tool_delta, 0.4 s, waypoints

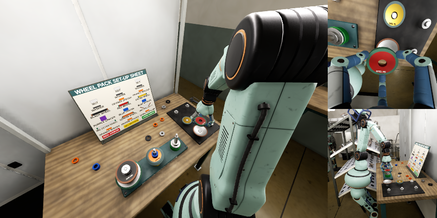R 226 518 437, 1 100 1, 97 -1 26, 69, tips 0 -43 146, 37 21 146, -37 21 145. Base. Head -36 44. Camera 1536, 0 69 72, 100 0 0

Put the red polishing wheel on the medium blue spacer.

R455360475501500498485t500514497i483490495m517489495 B500500500
